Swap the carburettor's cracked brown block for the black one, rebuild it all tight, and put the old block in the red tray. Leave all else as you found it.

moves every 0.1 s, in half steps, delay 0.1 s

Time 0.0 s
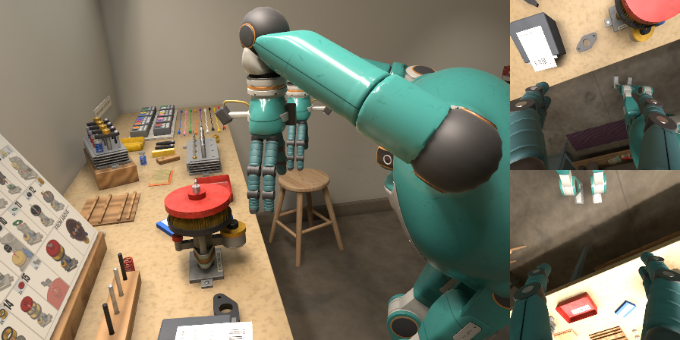C522 R523588492500600500474500404126t500425646i512574647m488574647e537541564 L501569403501600500527500596126t500575645i512426647m488426647e551542359

hold
B505500500
B519500500
B533500500
B541500499
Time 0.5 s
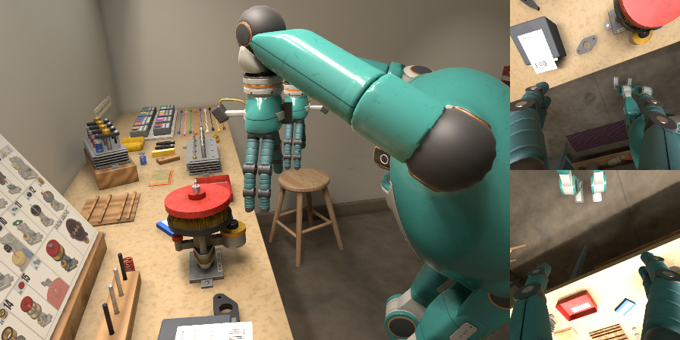C522 R517587494500600500474500404126t500425646i512574647m488574647e530541566 L495569405500600500527500596126t500575645i512426647m488426647e545542361

B539500499
B526500500
hold
hold
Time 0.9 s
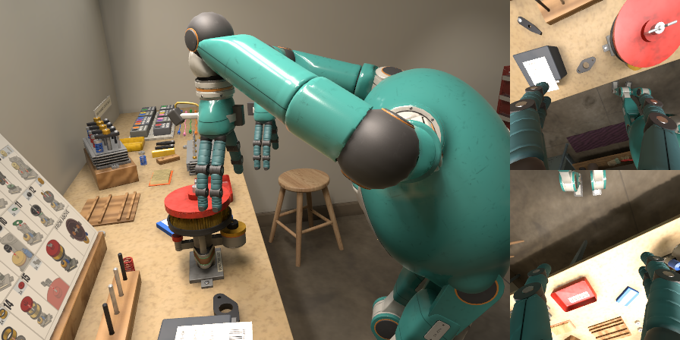C522 R503588498501600500474500404126t500425646i512574647m488574647e519541570 L482570409501600499527500596126t500575645i512426647m488426647e533542364

hold
hold
hold
hold
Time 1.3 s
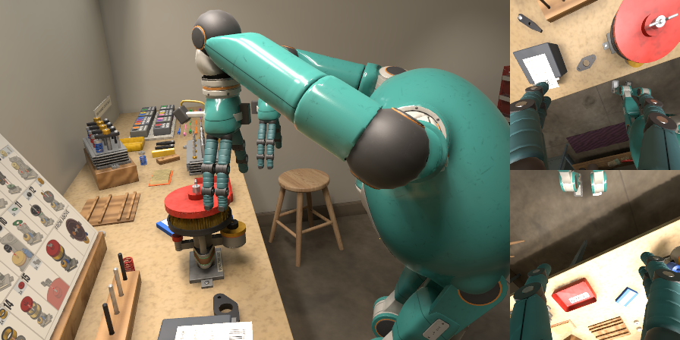C522 R505588497500600500474500404126t500425646i512574647m488574647e520541569 L483570409501600500527500596126t500575645i512426647m488426647e534542364

hold
R513490517 Lt500497500i500503500m500503500
R522482536 Lt500489500i500511500m500511500
R530476552 Lt500488500i500512500m500512500
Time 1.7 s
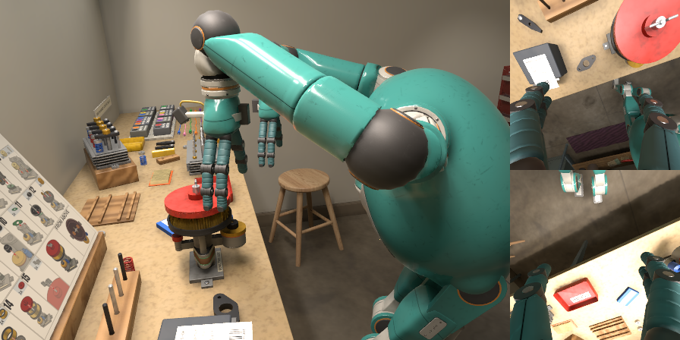C522 R508586501500600500474500404126t500425646i512574647m488574647e521541573 L483569408501600500527500596124t500571646i512430647m488430647e534542364

R537474563 Lt500489500i500511500m500511500
R540474568 Lt500492500i500511500m500511500
R541476570 Lt500494500i500511500m500511500
R541478570 Lt500495500i500511500m500511500
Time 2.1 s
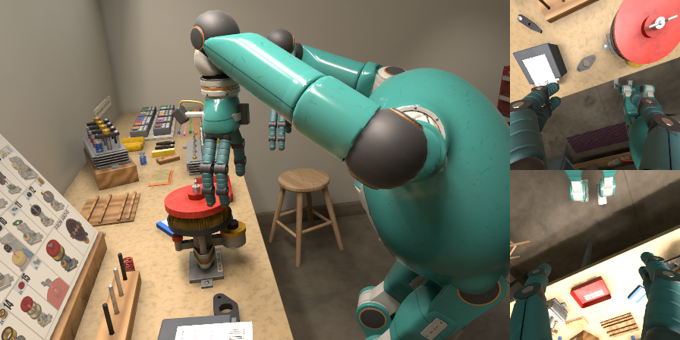C522 R516580516500600500474500404126t500425646i512574647m488574647e528539587 L483569409501600500527500596097t500559646i512445647m488445647e534542364

R541482570e547490564 Lt500494500i500511500m500511500
R541484570 Lt500493500i500511500m500511500
R541486570 Lt500492500i500511500m500511500
R543488570 Lt500492500i500511500m500511500
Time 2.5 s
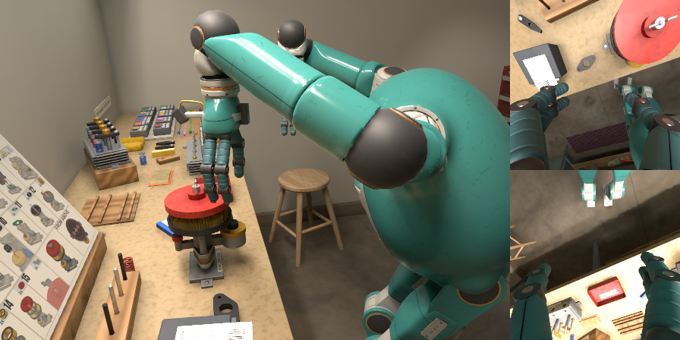C522 R525577531500600500473500404126t500425646i512574647m488574647e539538602 L484569409501600500527500596077t500552646i512457647m488457647e534542364

R543488572 Lt500491500i500512500m500512500
R541490572 Lt500491500i500512500m500512500
R541492572 Lt500491500i500512500m500512500
R541492572 Lt500490500i500506500m500506500
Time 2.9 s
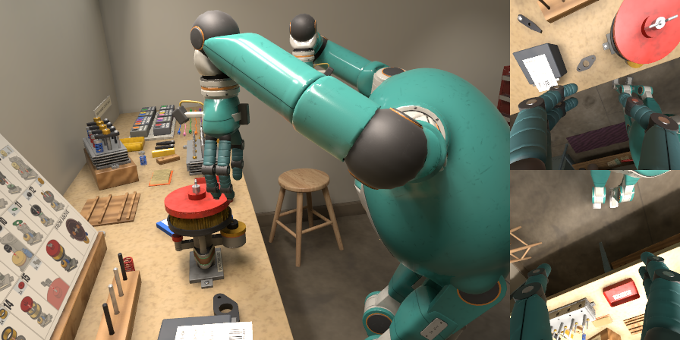C522 R534574547500600500474500404126t500425646i512574647m488574647e555539615 L483569409501600500527500596054t500541646i512470647m488470647e534542364

R543494572 Lt500489500i500506500m500506500
R543494572e605498539 Lt500488500
R541496572e616494532 Lt500496499i500504499m500504499
R541498572 Lt500485495i500512496m500512496
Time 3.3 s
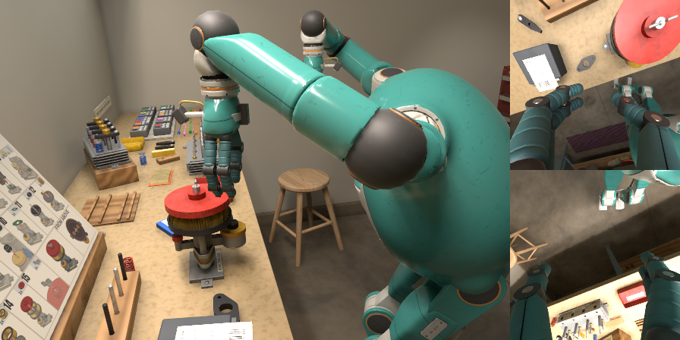C522 R543573563500600500473500404126t500425646i512574647m488574647e578539624 L483569409501600500527500596036t500529646i512476647m488476647e534542364

R543498572 Lt500497499i500502499m500502499
R543498572 Lt500488497i500506498m500506498
R542498574 Lt500502502i500494502m500494502
R542500574
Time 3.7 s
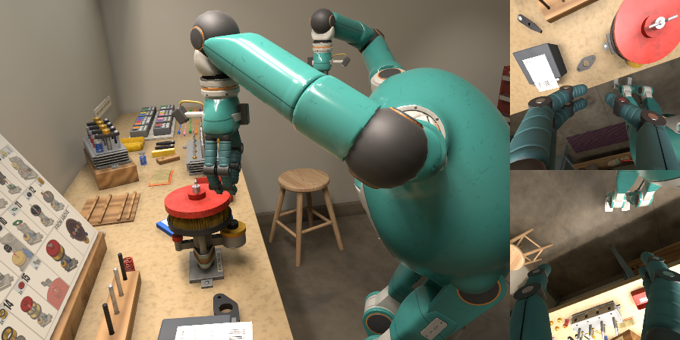C522 R552573578500600500473500404126t500425646i512574647m488574647e607536624 L483569409501600500527500596022t500520643i512482645m488482645e534542364

R544502573e616488462 Lt500505502
R543502572
R541502570
R536502559502500500500
